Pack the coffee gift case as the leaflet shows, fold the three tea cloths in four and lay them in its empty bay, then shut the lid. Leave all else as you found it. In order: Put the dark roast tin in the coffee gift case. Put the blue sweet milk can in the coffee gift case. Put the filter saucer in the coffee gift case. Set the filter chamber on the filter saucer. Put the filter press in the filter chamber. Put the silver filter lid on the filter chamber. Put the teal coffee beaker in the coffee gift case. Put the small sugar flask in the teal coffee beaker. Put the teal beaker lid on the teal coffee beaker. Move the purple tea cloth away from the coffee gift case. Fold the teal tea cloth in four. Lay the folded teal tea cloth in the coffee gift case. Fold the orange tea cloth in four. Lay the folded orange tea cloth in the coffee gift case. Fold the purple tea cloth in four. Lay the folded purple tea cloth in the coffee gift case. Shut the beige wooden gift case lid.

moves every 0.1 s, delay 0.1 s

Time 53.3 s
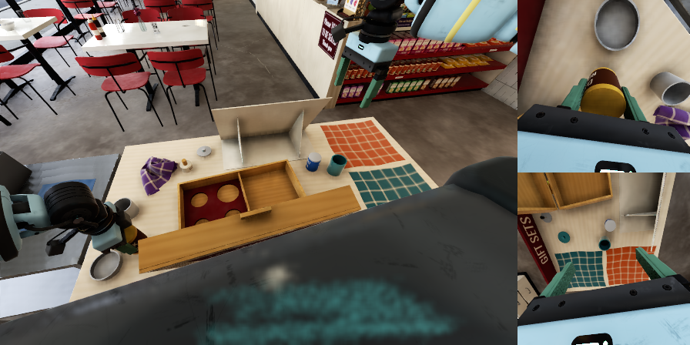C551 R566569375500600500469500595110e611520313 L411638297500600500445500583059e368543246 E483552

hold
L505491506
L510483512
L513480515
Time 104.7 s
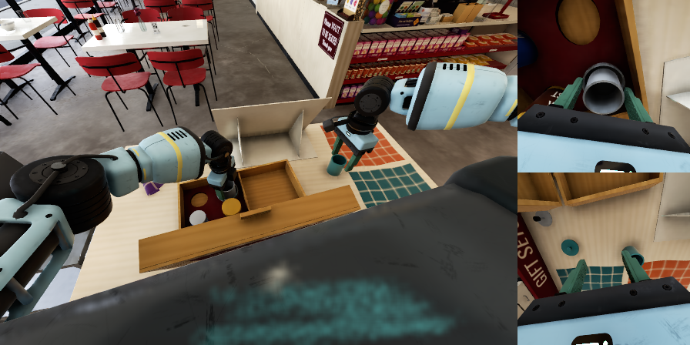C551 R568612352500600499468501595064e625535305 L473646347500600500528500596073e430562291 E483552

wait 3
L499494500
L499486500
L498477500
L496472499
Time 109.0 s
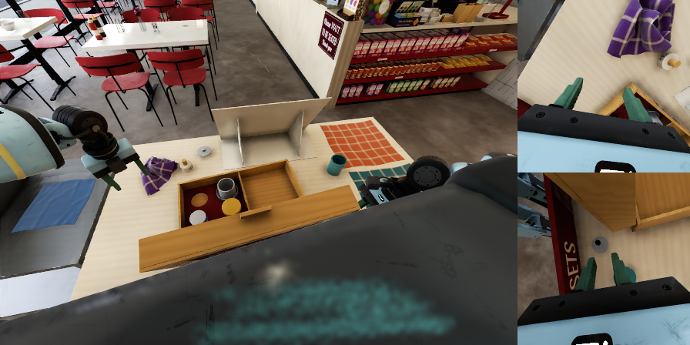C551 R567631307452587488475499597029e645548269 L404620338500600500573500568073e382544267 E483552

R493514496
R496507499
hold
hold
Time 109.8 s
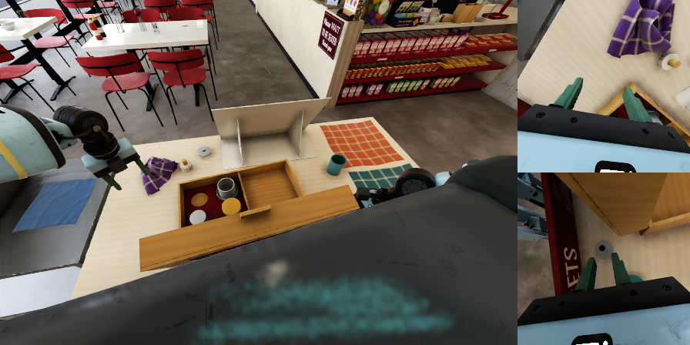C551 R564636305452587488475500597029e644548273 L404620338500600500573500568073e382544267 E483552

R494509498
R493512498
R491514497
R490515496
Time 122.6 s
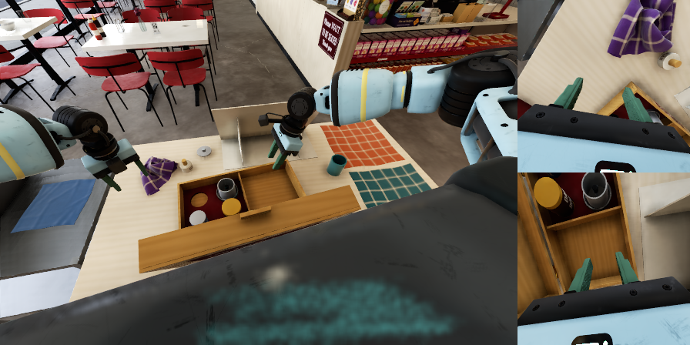C551 R520618358471596492472499596043e597538324 L405620338500600500573500568073e382543267 E483552

R550494510502499493500e525493487
R550495510502499493508e524495487
R549492511502499493500e522495487
R550495511501499493508e520497487
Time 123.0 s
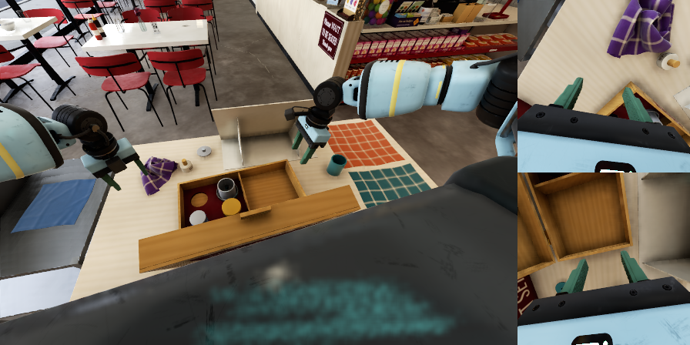C551 R542616363482598495471499596060e608535319 L405620338500600500573500568073e382543267 E483552

R549495514502499493500e517496488
R549496515502499493508
R549497516502500493500
R547497516502500494506
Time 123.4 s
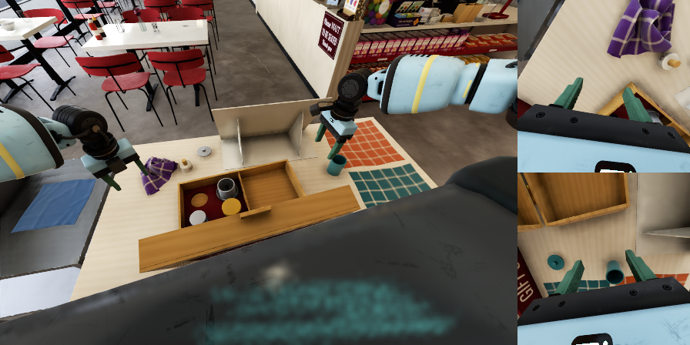C551 R567613370493600498470500595082e615535314 L405620338500600500573500568073e382543267 E483552

R541497514502499494500
R534498511501499495503e505498496
R525498509501500496500e503497497
R517499507501500497500e502499498
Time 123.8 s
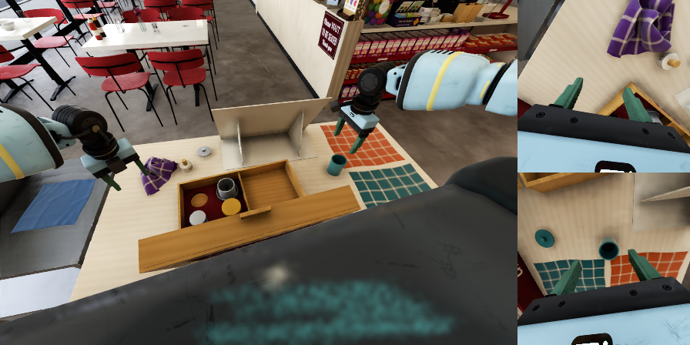C551 R580612374499600499469500595085e618535311 L405620337500600500573500568073e382543267 E483552

R509499503e501499499
R503500501
hold
hold
hold
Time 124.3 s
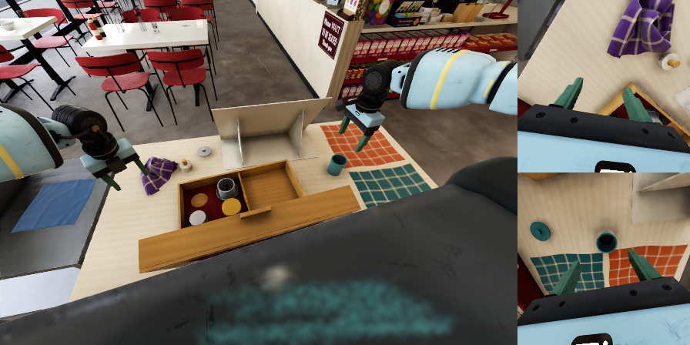C551 R582612375500600500469500595085e618534311 L405620337500600500573500568073e382543267 E483552

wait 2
L499500499 B500500499
L497500498500499500500 B500500497
L496500496 B500500495
L495500495500499500500 B500500494
L494500495500498500500 B500500493
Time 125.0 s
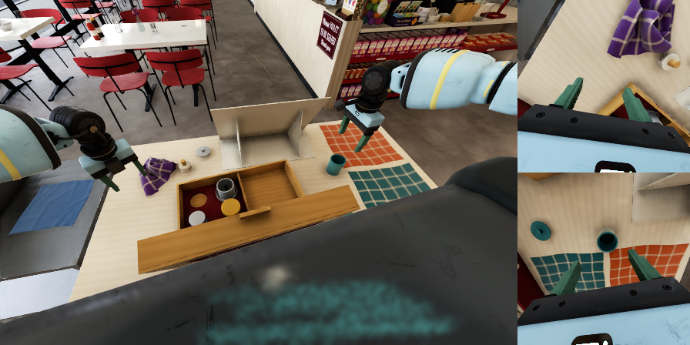C551 R582612375500600500469500595085e618534311 L403620336500600500572500569073e381543266 E483552

L493500494500498500500 B500500491
L492500493500498500500 B500500490
L491500492500498500500 B500500489
L491500490500497500500 B500500487
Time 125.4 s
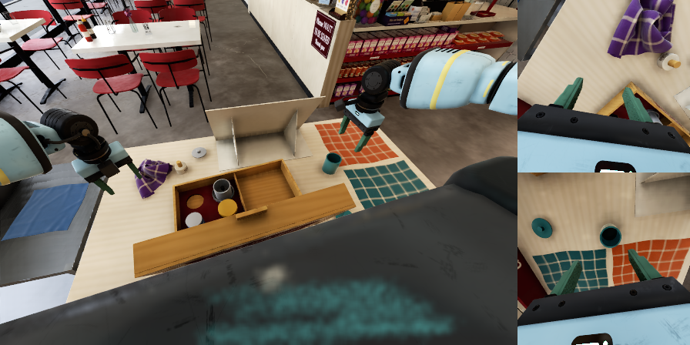C551 R582612375500600500469500595085e619534310 L400620333500600500570500571073e378543263 E483552

L490500489500497500500 B500500485
L489500489500497500500 B500500484
L488500488500497500500 B500500484
L487500486500496500500 B500500483
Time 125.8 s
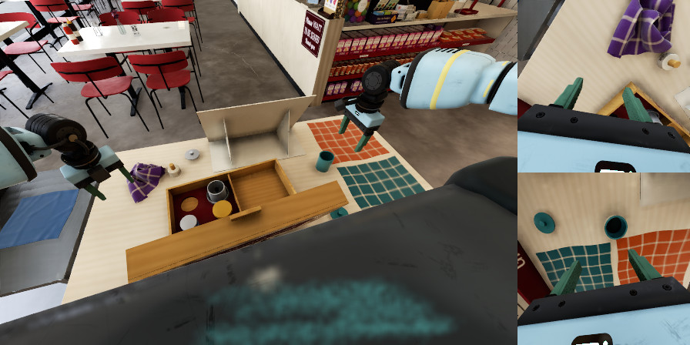C551 R582612375500600500469500595085e619534310 L396620329500600500567500574073e375542258 E483552

L487500485500496500500 B500500481
L486500484500496500500 B500500480
L486500484500496500500 B500500480
L486500483499496500500 B500500479
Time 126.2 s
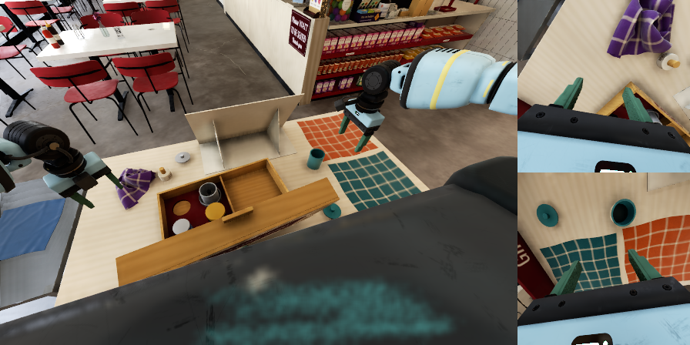C551 R582612375500600500469500595085e619534310 L390620322500600500562500578073e370542251 E483552

L485500482499496500500 B500500478
L485501481500496500500 B500500477
L485501480500495500500 B500500477
L486500480500495500500e492496480 B500500477
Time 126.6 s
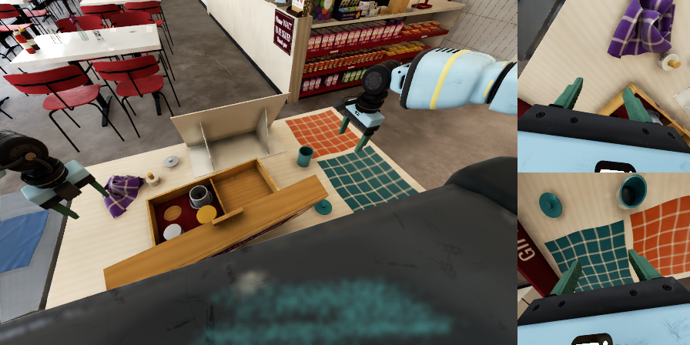C551 R582612375500600500469500595085e619534310 L383620314500600500557500582073e366542242 E483552

L486500479500495500500 B500500476
L486499479500495500500 B500500476
L486500479500495500500 B500500476
L486500478500496500500 B500500476
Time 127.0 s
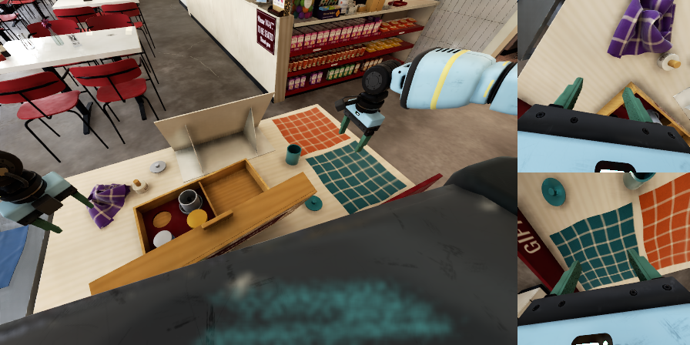C551 R582612375500600500469500595085e619534310 L377619305500600500550500586073e363541232 E483552

L487500478500495500500 B500500475
L488500478500495500500 B500500475
L488500478499495500500 B500500476
L488500478499495500500 B500500477
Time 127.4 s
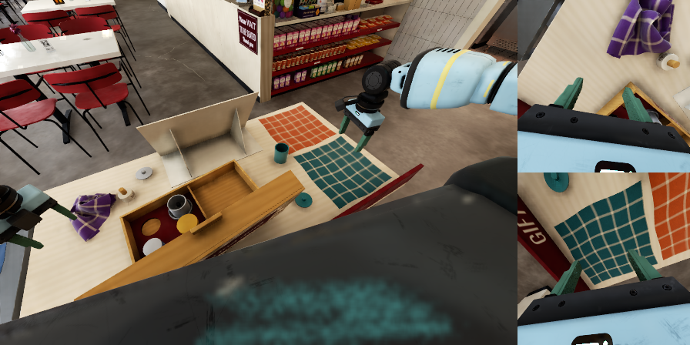C551 R582612375500600500469500595085e619534310 L372619295500600500544500590073e361542222 E483552

L489500478500496500500 B500500477
L490500478500496500500 B500500477
L491500478500496500500 B500500477
L491500479500495500500 B500500478
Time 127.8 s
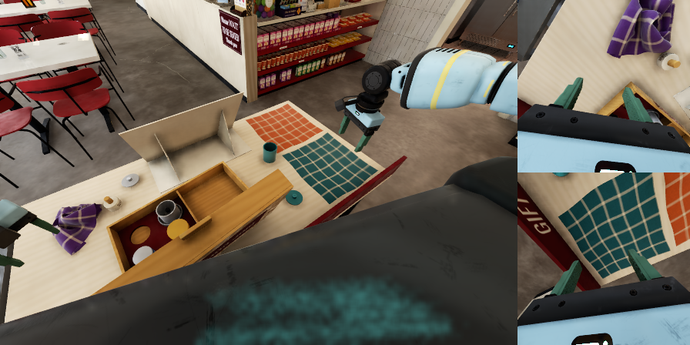C551 R582612375500600500469500595085e619534310 L367619285500600500538500593073e360543212 E483552

L492500480500495500500 B500500479
L492500481500496500500 B500500480
L493501481500497500500 B500500481
L493501482500497500500 B500500482
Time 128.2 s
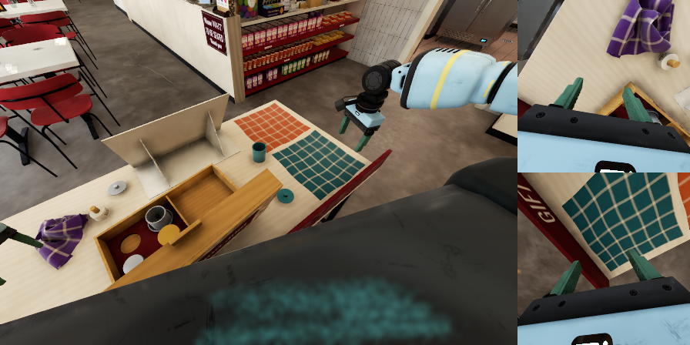C551 R582612375500600500469500595085e619534310 L363619277500600500532500595073e361544202 E483552

L494500483500496500500 B500500483
L495500484499496500500 B500500484
L495500485499497500500 B500500485
L496500486500498500500 B500500486
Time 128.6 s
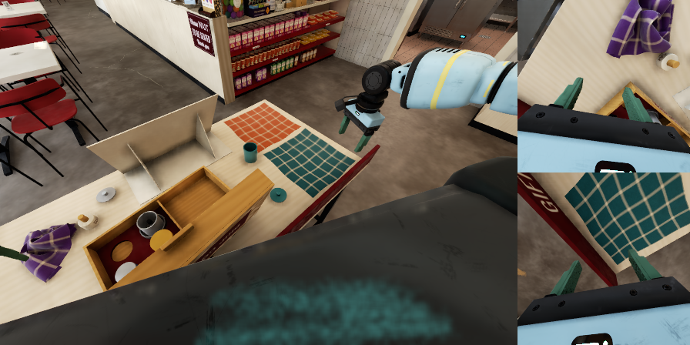C551 R582612375500600500469500595085e619534310 L361619269500600500527500596073e362545195 E483552

L497500488500498500500 B500500488
L497500489500498500500 B500500489
L497500491500498500500 B500500491
L497500492500498500500 B500500492
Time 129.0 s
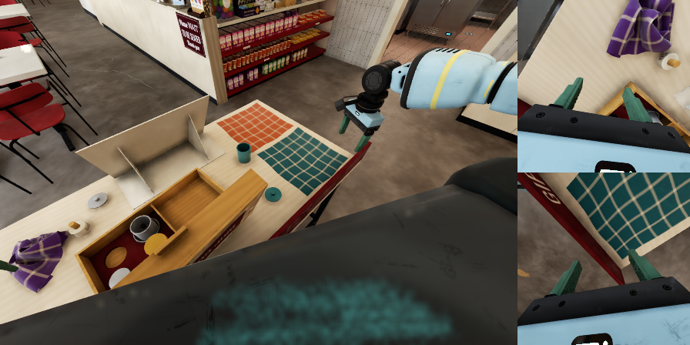C551 R582612375500600500469500595085e618534311 L360619264500600500524500597073e363546190 E483552

L498500494 B500500493
L499500495500499500500 B500500494
L499500496 B500500496
hold
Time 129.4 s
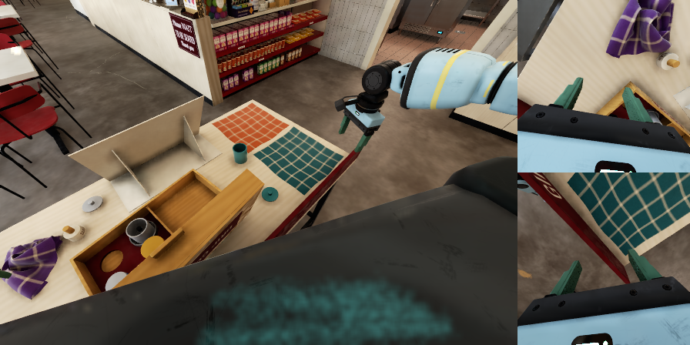C551 R582612375500600500469500595085e618534311 L359619261500600500522500598073e364546187 E483552

L500500499
hold
hold
L500500501500500500461
L500501506501502501500
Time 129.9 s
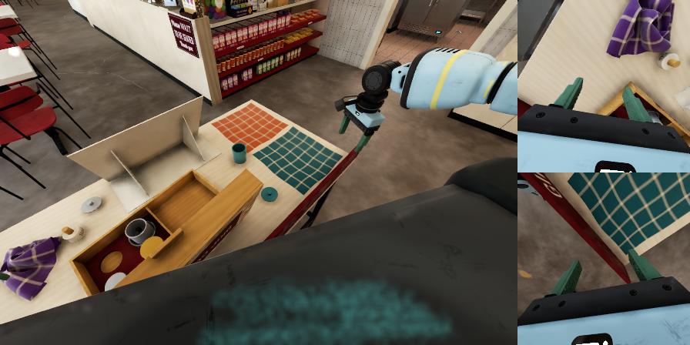C551 R582612375500600500469500595085e618534311 L359619261500600500522500598059e364546187 E483552

L499502512501505501500
L499502520501508502500
L498503526502511503500
L498504531503513503500
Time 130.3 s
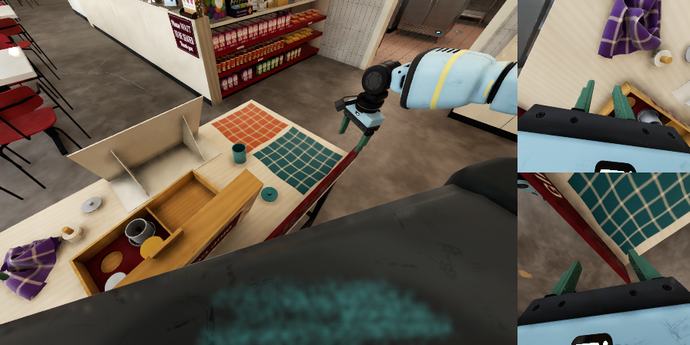C551 R582612375500600500469500595085e618534311 L358620269497600502533499594034e362545194 E483552

L498504535503514504500
L497504536504515504500
L497504536504515504500
L498504536503515504500
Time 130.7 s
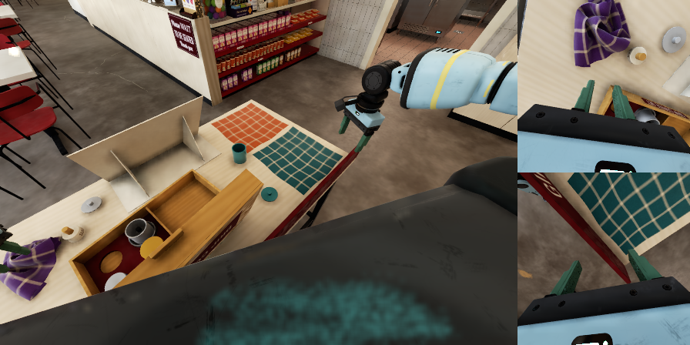C551 R582612375500600500469500595085e618534311 L357622284493599508553497585034e360545206 E483552

L498504537503514504500
L497505536504514504500e501498530
L497507536504515504500
L497510534503515504500
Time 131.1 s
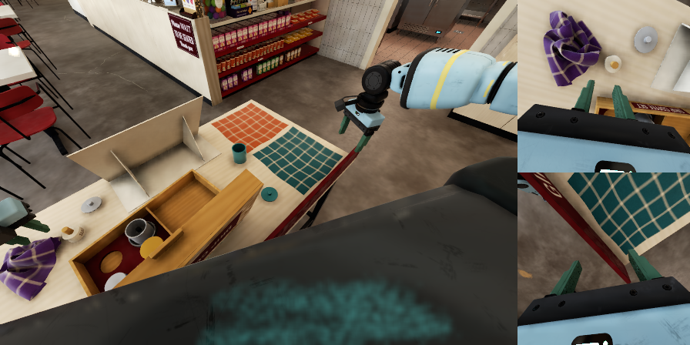C551 R582612375500600500469500595085e618534311 L356625300490598516571496571034e361545219 E483552

L497514533503515504500
L496515533504515504500
L496515533504514504500
L496515532504514504500
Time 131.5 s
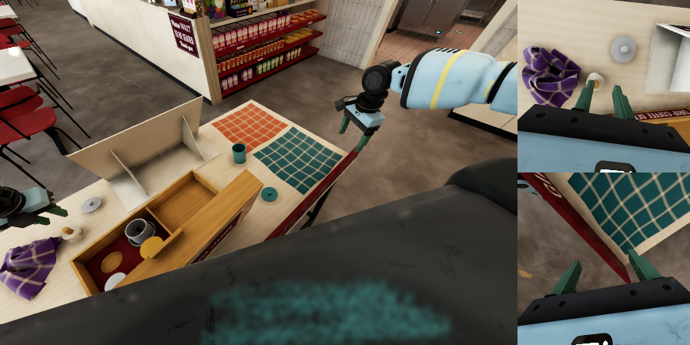C551 R582612375500600500469500595085e618534311 L354631315488597523585498553034e363548232 E483552

L497515532503514504500
L497513529502510503500
L498512525502505502500
L498509519501502501500
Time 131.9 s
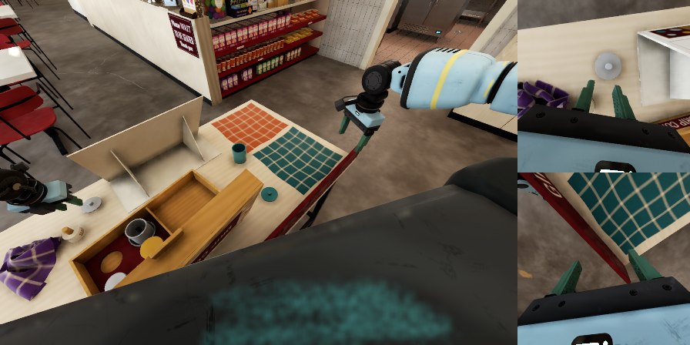C551 R582612375500600500469500595085e618534311 L353637328488595528592500539034e367553243 E483552

L498506513
L499503506
hold
L500500500
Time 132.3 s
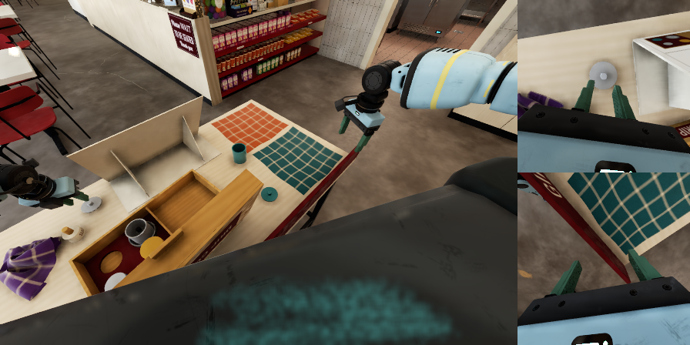C551 R582612375500600500469500595085e618534311 L352639331488595528592500539034e369554247 E483552

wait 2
L499503501
L498506502
L498510503
L499512505
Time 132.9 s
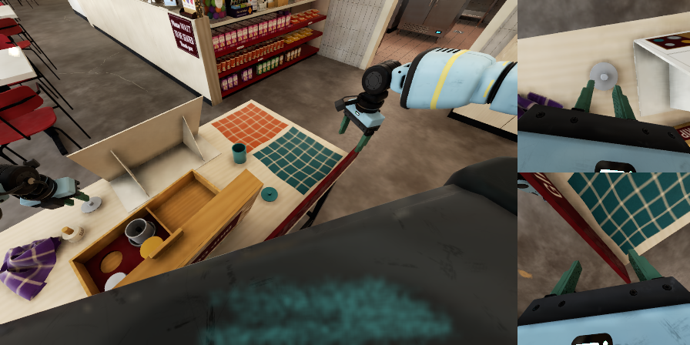C551 R582612375500600500469500595085e618534311 L352641332488595528592500539034e370556248 E483552

L498514505
L498515505
L498514505
L498513505
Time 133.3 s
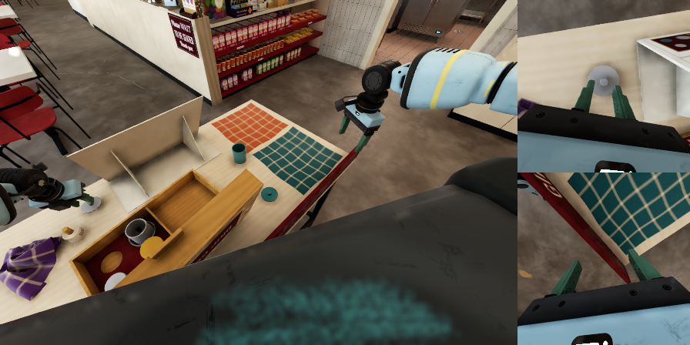C551 R582612375500600500469500595085e618534311 L351648334488595528592500539034e374561252 E483552

L498510504
L499508503
hold
hold
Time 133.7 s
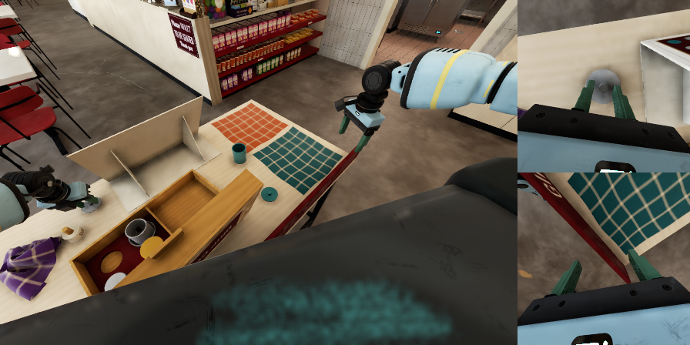C551 R582612375500600500469500595085e618534311 L350651336488595528592500539034e376563254 E483552

hold
L500502500
L499503500500500500466
hold
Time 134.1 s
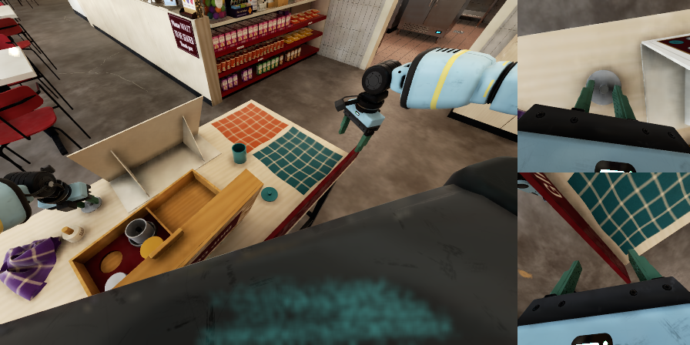C551 R582612375500600500469500595085e618534311 L350652336488595528592500539029e376564255 E483552

L500502500
hold
hold
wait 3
L501499499
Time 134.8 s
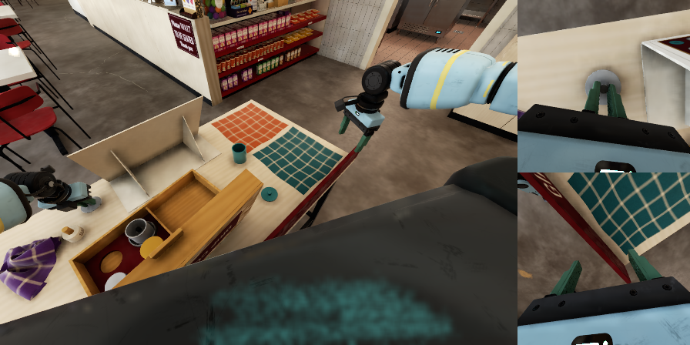C551 R582612375500600500469500595085e618534311 L350652336488595528592500539014e376564255 E483552

L501495498
L500490498
L500486497e494487495
L502482495
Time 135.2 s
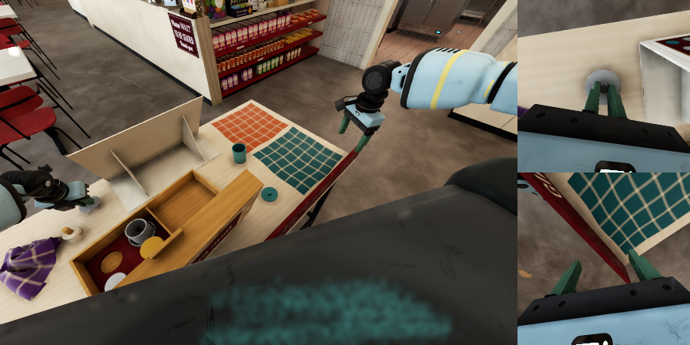C551 R582612375500600500469500595085e618534311 L350648335488595528592500539014e374560253 E483552

L503479494
L502477492
L504475491
L510477486
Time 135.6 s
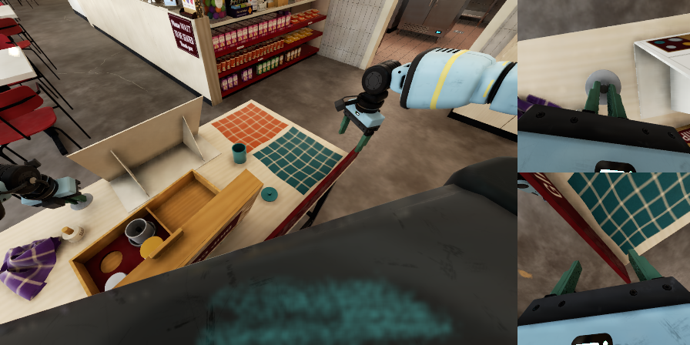C551 R582612375500600500469500595085e618534311 L352638331488595528592500539014e369553247 E483552

L516483480
L520489477
L521492476
L522494476
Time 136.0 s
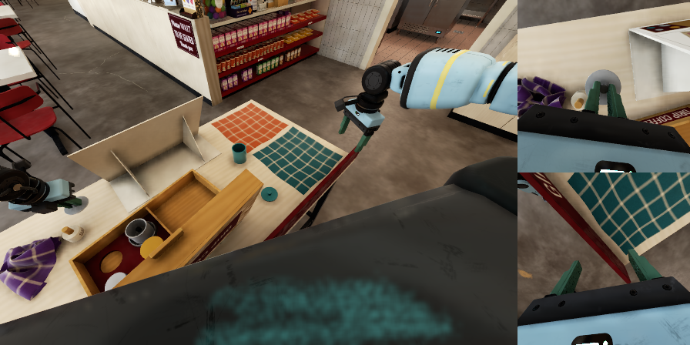C551 R582612375500600500469500595085e618534311 L360632322488595528592500539014e365548236 E483552

L523495476
L524495478
L526496481
L530498487
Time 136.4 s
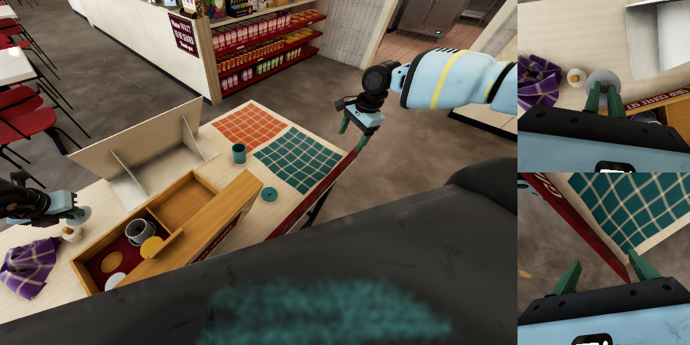C551 R582612375500600500469500595085e618534311 L372630312488595528592500539014e362547228 E483552

L532501493e500497503
L533502496
L534502497
L534501497
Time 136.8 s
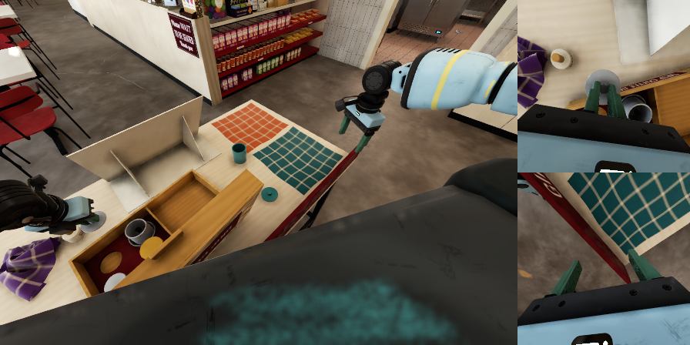C551 R582612374500600500469500595085e618534310 L385630309488595528592500539014e363546230 E483552

L533502497
L532503497
L529503497
L526503498
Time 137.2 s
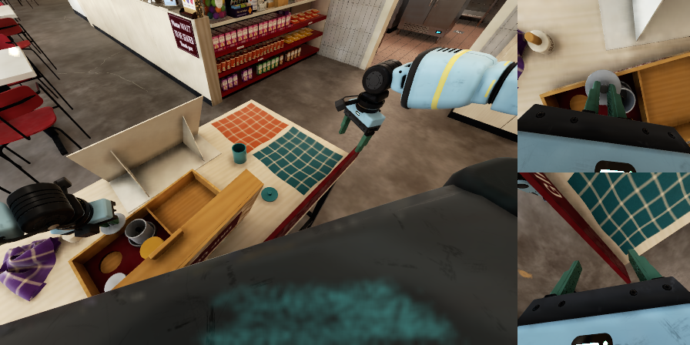C551 R582612374500600500469500595085e618534310 L399631308488595528592500539014e364548235 E483552

L523503498
L519502498
L515501498
L511502499e503499507
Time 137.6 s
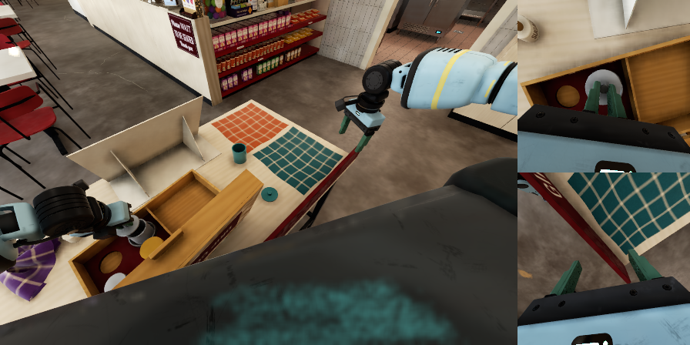C551 R582612374500600500469500595085e618534311 L407632307488595528592500539014e366550240 E483552

L508502499
L505500500
hold
hold
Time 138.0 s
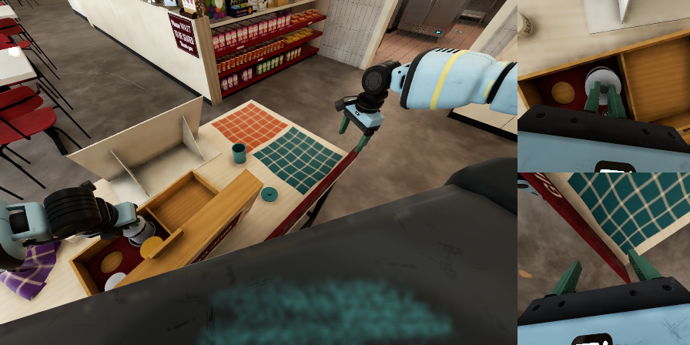C551 R582612375500600500469500595085e618534311 L410632307488595528592500539014e367549242 E483552

L499500500501500500500
hold
hold
hold
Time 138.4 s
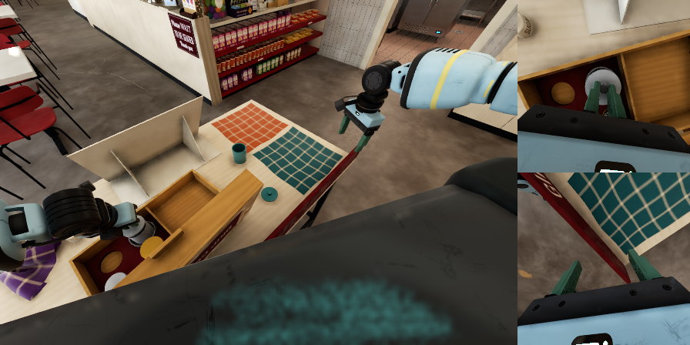C551 R582612375500600500469500595085e618534311 L410632307488595529592500539014e367550241 E483552

L500503500
L500506500
L500507500
L500506501
L500505501
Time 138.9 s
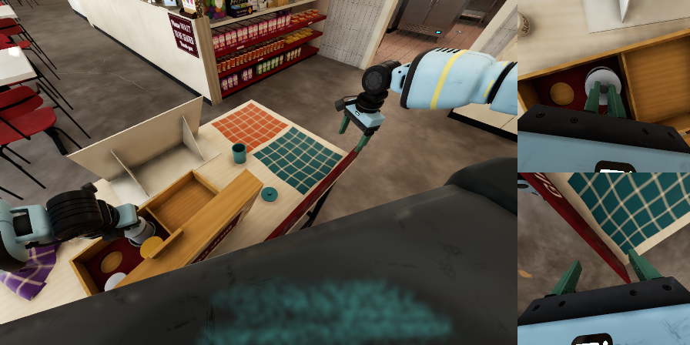C551 R582612375500600500469500595085e618534311 L410635307488595529592500539014e367551242 E483552

L500504500
hold
L500501500
hold
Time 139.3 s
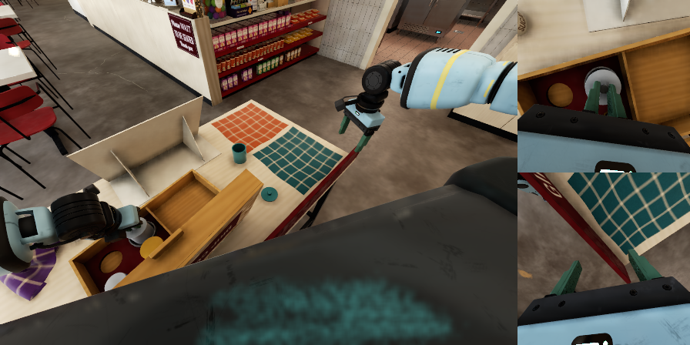C551 R582612375500600500469500595085e618534311 L410636307488595529592500539014e367551242 E483552

hold
L500502500
L500503500
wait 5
L499502500500500500520
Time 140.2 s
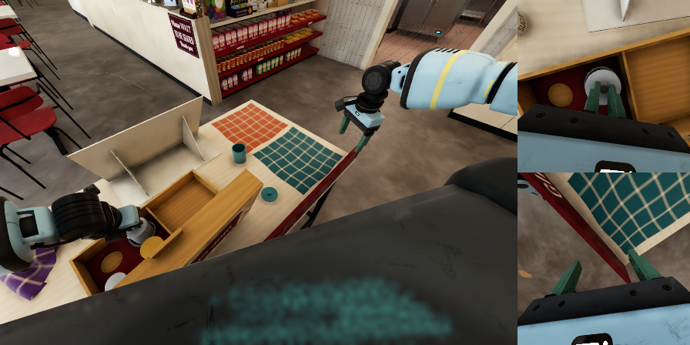C551 R582612375500600500469500595085e618534311 L410636308488595529592500539014e367552242 E483552

L499501500
hold
L500501500
hold
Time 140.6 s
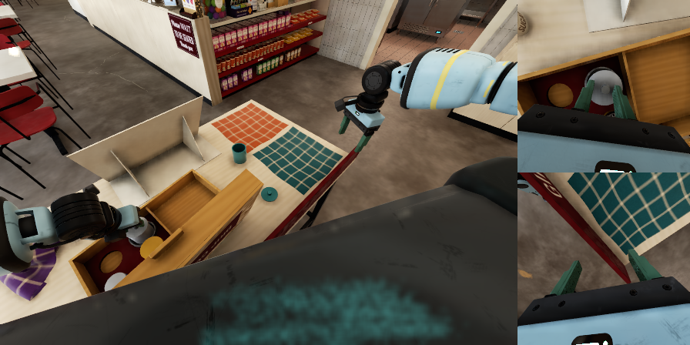C551 R582612375500600500469500595085e618534311 L409636307488595529592500539034e367552242 E483552

hold
L500495499
L500488498
L497480497499498499500
L492476497498496498500
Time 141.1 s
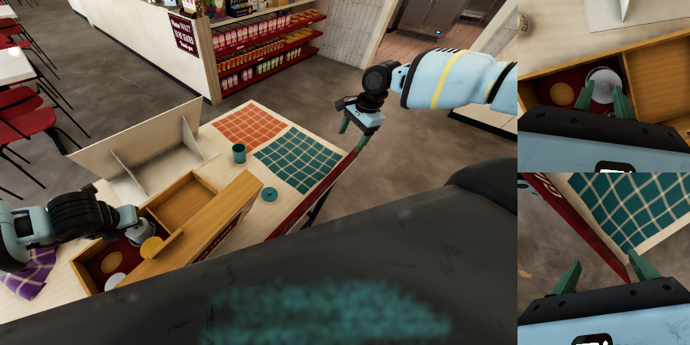C551 R582612375500600500469500595085e618534311 L409633307488595528592500539034e366549240 E483552

L478482497497492497500
L464490498496488496500
L457495498495485496500
L456496499495485495500e496493486
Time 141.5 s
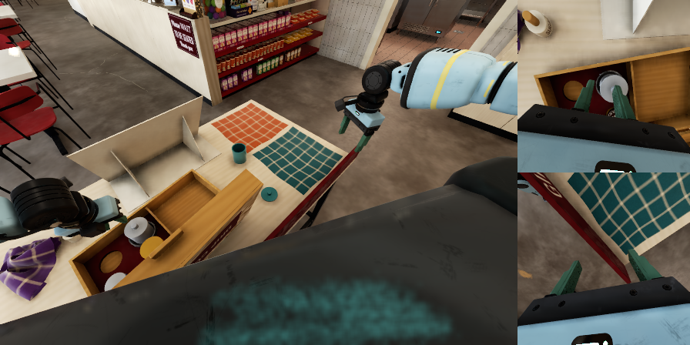C551 R582612375500600500469500595085e618534311 L398626306489597522585498552034e363546233 E483552

L457497498495485495500
L457498499495485496500
L457503500495486496500
L458508502495486495500
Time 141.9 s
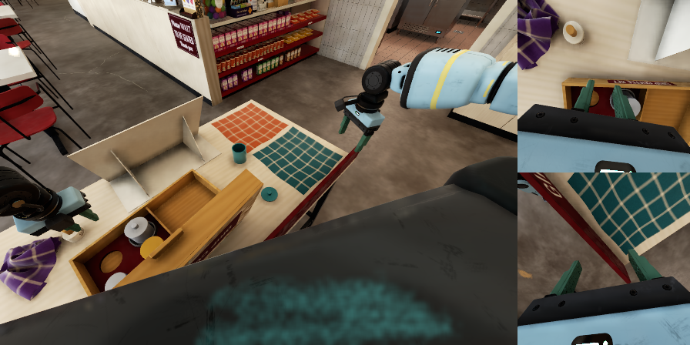C551 R582612375500600500469500595085e618534311 L379625305492599512571497570034e362545229 E483552

L459511503495486495500
L461511504495486496500
L466510504496488497500
L472508504497490498500
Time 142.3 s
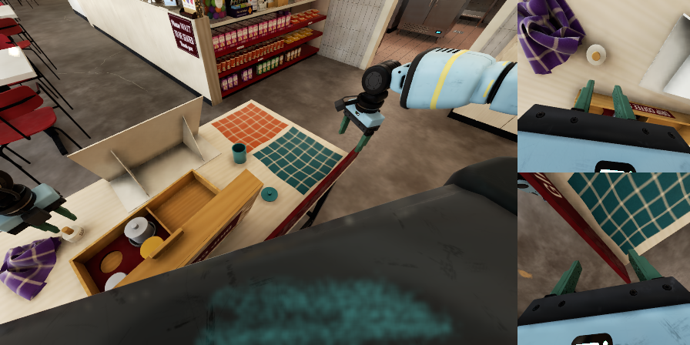C551 R582612375500600500469500595085e618534311 L361630307498600503554498584034e364548233 E483552

L479506502498492498500
L486504501498495499500
L492502500499498500500
L498501501500499500500
